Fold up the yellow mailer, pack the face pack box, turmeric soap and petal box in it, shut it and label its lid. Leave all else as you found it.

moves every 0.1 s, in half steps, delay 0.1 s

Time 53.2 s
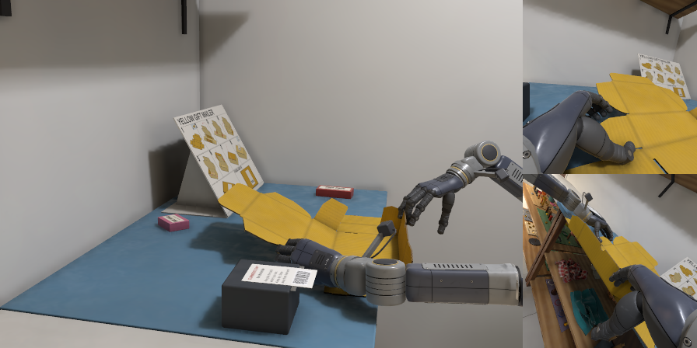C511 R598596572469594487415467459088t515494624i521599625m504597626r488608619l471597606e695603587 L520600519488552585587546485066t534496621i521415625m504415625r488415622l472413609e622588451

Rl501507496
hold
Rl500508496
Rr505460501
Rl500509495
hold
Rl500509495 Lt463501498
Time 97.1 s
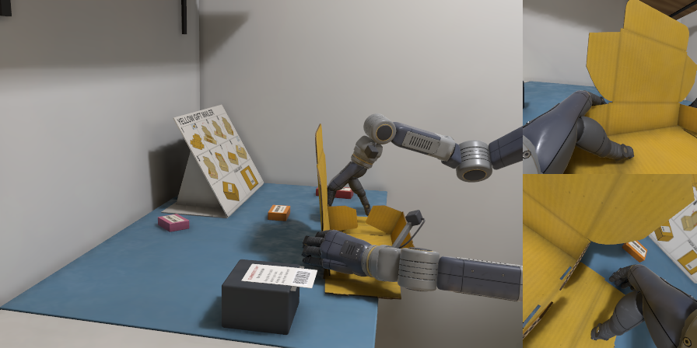C511 R557598600520598496404520519090t515495624i521599625m504600626r487600622l472599605e643567620 L534597525484551584588545489065t527500625i521427625m504413625r488415622l473413609e634590446

R526504496498506498500e516508512
R522504497498506498500m500497500
R520504497500506498500m500494501
R512500496499504496500
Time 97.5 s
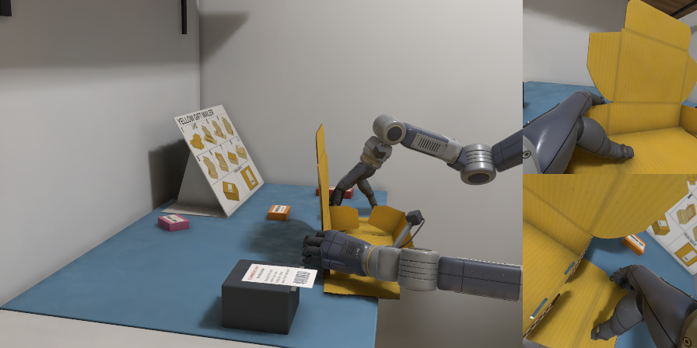C511 R562598599519598495405519524092t515495624i521600625m504604624r487600622l472599605e646569622 L534597526485551584589545489065t527500625i521427625m504413625r488415622l473413609e634590446

R502494500499502496500m500492501
R496480501500500500500i501498501m500492501
R500466502501496504500i500499500m500491501
R530470500500488512500
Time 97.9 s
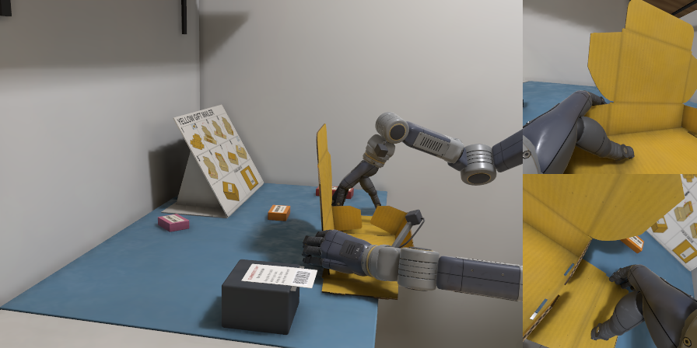C511 R562595599519598495405519525090t515495624i521599626m504602625r487600622l472599605e646567622 L534597526485551584589545489066t527501625i521427625m504413625r488415622l473413609e634590446

R564482497501480524500i500501500 L508532513
R590492493503470534500i500501500m500502500e616572522
R606494491504466540500m500504500e642584504
R598494490503468538500e639580480
